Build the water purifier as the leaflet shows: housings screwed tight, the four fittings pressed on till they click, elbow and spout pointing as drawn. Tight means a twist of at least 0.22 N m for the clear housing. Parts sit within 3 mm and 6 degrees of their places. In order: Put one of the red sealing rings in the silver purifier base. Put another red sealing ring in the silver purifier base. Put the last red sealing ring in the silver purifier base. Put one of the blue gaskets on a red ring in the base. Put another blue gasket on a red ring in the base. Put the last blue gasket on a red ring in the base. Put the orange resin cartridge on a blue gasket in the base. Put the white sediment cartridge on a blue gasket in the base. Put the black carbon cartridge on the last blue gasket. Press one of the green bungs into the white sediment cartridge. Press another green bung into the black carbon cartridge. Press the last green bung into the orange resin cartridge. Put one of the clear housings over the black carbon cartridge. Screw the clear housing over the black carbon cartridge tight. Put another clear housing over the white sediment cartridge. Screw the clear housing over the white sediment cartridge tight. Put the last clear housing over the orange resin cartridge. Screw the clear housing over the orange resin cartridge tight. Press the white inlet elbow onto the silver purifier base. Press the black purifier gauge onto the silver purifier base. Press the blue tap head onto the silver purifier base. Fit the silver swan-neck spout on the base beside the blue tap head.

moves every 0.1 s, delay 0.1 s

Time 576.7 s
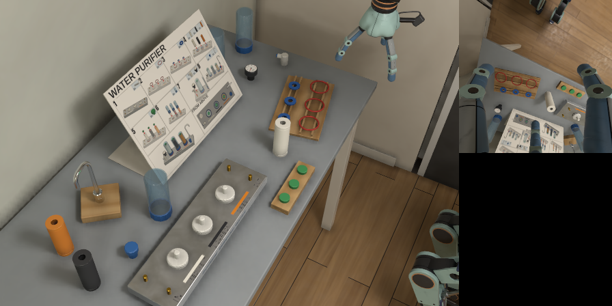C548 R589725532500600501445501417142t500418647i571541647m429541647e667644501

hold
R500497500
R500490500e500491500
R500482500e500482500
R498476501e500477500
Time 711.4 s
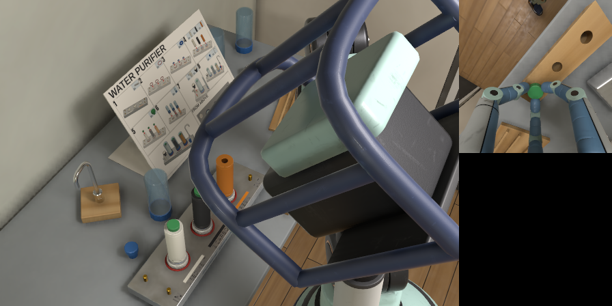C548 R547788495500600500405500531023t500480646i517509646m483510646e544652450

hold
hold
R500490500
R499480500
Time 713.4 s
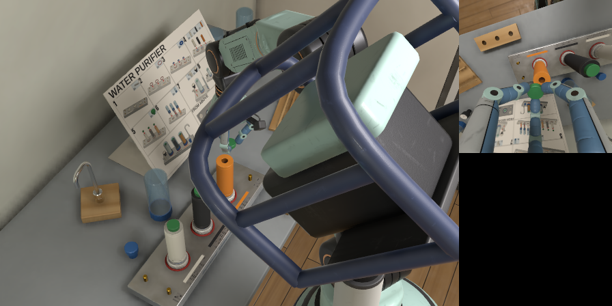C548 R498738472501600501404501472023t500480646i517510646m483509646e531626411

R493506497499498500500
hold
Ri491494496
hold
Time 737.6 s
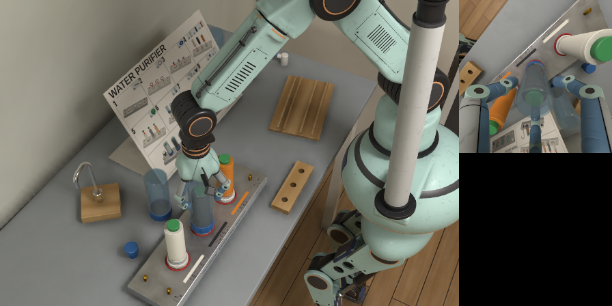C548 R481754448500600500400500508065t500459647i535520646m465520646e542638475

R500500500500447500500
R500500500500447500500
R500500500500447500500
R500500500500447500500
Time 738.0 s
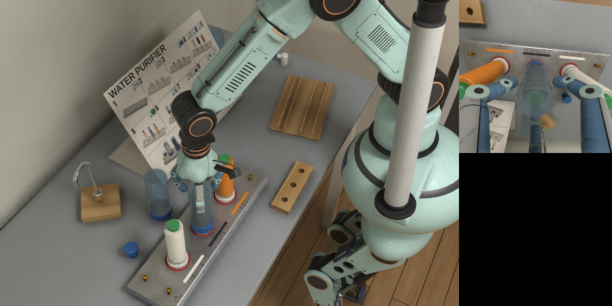C548 R481754448500600500425500434065t500459647i535520646m465520646e542638475

R500500500500447500500
R500500500500447500500
R500500500500447500500
R500500500500447500500
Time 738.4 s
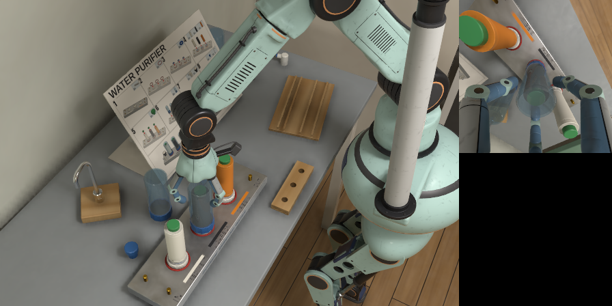C548 R481754448500600500495500400065t500459647i535520646m465520646e542638475

R500500500500447500500
R500500500500447500500
R500500500500447500500
R500500500499447500500
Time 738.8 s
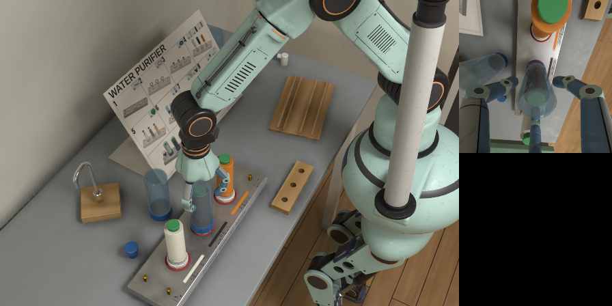C548 R481754448500600500568500427065t500459647i535520646m465520646e542638475

R500500500499447500500
R500500500500451501500
R500500500500470501500
R500500500500489500500
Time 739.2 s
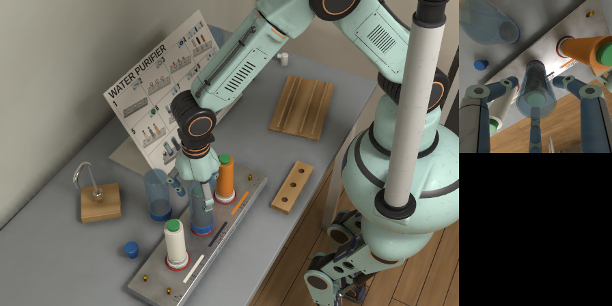C548 R481754448500600500600500502065t500459647i535520646m465520646e542638475

R500500500
hold
Rt500506500i495498500m505497500
Rt500512500i490494500m510494500
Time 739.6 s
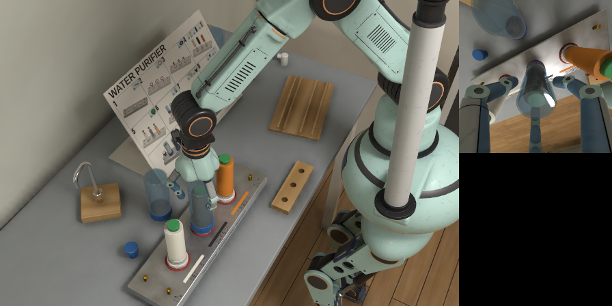C548 R481754448500600500600500506064t500459647i535520646m465520646e542638475

Rt500512500i490494500m510494500
Rt500512500i493496500m501500500
Rt500503498i495498498m505497498
Rt500507497i490494496m511494496
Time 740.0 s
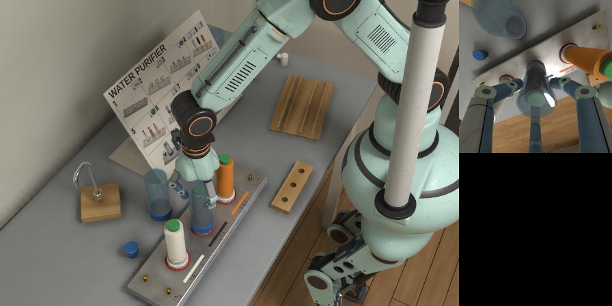C548 R481754448500600500600500506053t500468648i530518647m469518647e542638475

R501501500500504500500t500510495i485491494m517490494
R500500500500523500500m516491495
R500500500500542500500m515492495
R500500500500551500500i485493495
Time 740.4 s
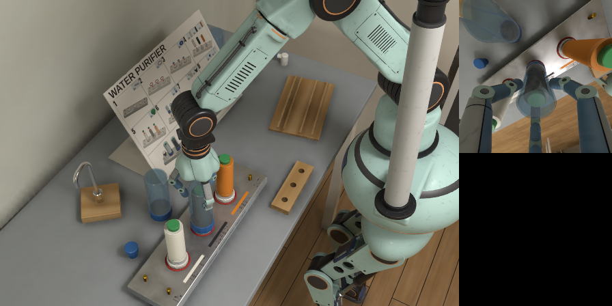C548 R481754448500600500598500482051t500468646i530517646m470517646e542638475

R500500500500553500500
R500500500500553500500
R500500499500553500500
R500500499500553499500
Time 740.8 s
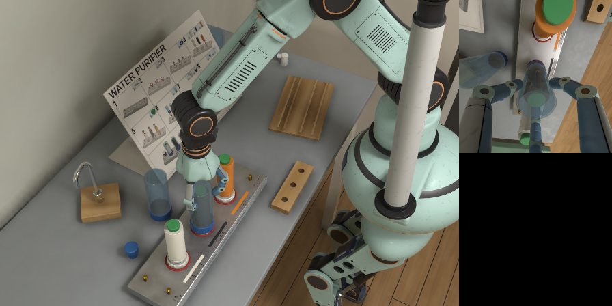C548 R481755448500600500556500417051t500468646i530517646m471517646e542638475

R500500499500553499500
R499500499500553500500
R499500499500553500500
R499500499500553500500i484495495m513492496
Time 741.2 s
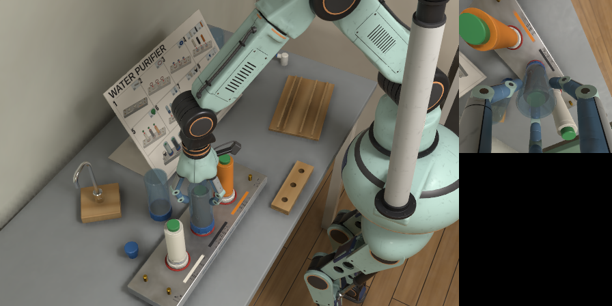C548 R481755448500600500480500402051t500467646i531516646m471517646e542638475

R499500500500554500500
R499500500500554500500
R499500499500553500500
R499500499500553500500
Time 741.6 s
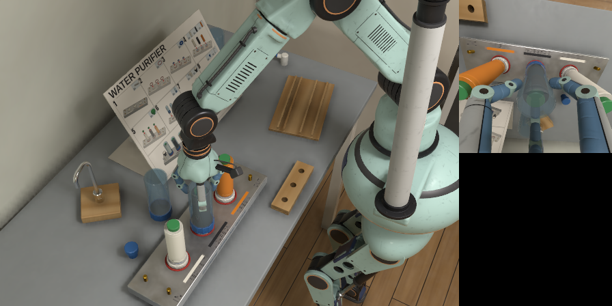C548 R481755448500600500415500448051t500467646i530516646m471516646e542638475

R498500500500553500500
R498500500500553500500
R499500500500553500500
R499500500500553500500
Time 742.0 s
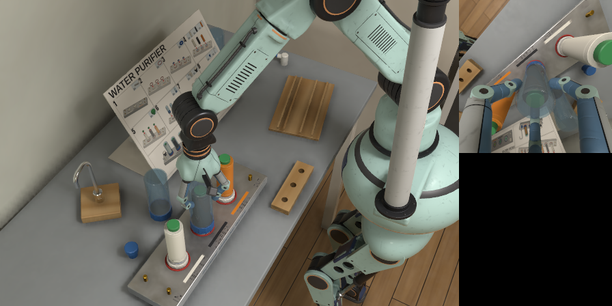C548 R481755448500600500403500525051t500467646i530516646m470516646e542638475

R499500500500553500500
R499500501500554500500
R499500501500554500500
R499500501500553500500
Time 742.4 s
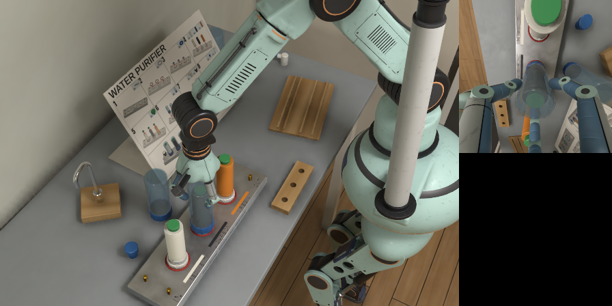C548 R481755448500600500451500587051t500467646i530516646m470516646e542638475

R499500501500552500500
R499500501500552500500
R499500500500553500500
R500500500500554500500i486495496m515494495
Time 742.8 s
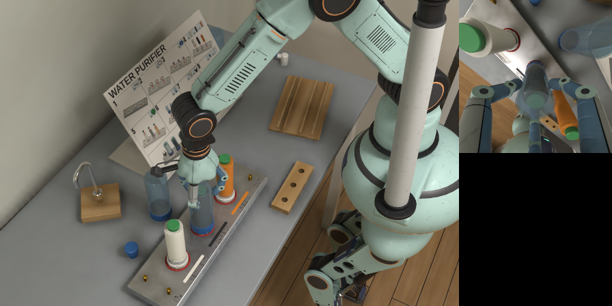C548 R481755448500600500529500596051t500467646i529517646m469516647e542638475

R500500501500549500500
R500500501500530500500
R500500500500511500500
hold
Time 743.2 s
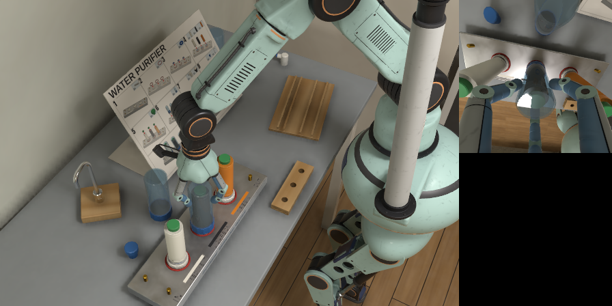C548 R481755448500600500576500565051t500467646i529517646m469516646e542638475

hold
Rt500508498i489495497m512495497
R500500500500499500500t500503499i496498499m504498499
R500500501500498500500t500499500i501500500m499501500
R500500501500494500500t500497500i503502500m497502500
R500500500500476500500t500495500i504502500m496503500
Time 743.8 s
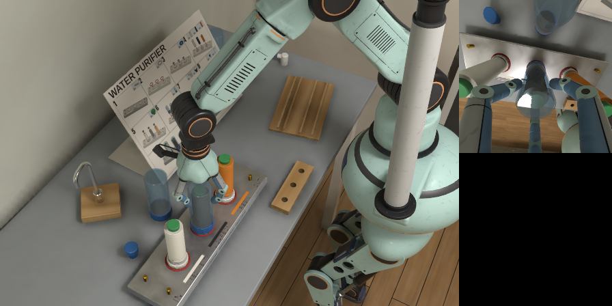C548 R481755448500600500576500566053t500466646i530518646m468517647e542638475

R500500500500457501500t500494500i505503500m496504500
R500500500500449501500i503502500m498502500
R500500500500447500500i502501500m500501500
R500500500500448500500
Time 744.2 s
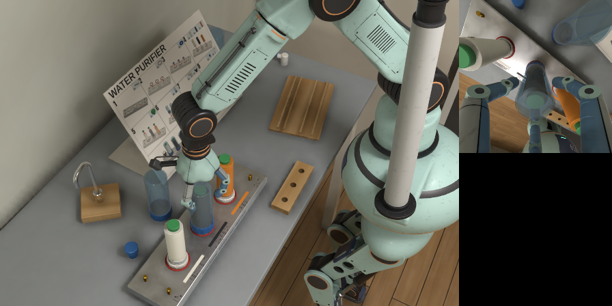C548 R481755448500600500530500595064t500460646i534520646m464520647e542638475

R500500500500447500500
R500500500500448500500
R500500500500448500500
R500500500500447500500
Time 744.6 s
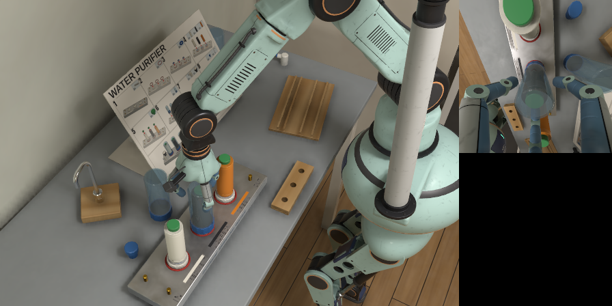C548 R481755448500600500453500588065t500459646i535520646m465520647e542638475

R500500500499448500500
R500500500499447500500
R500500500500447500500
R500500500500448500500
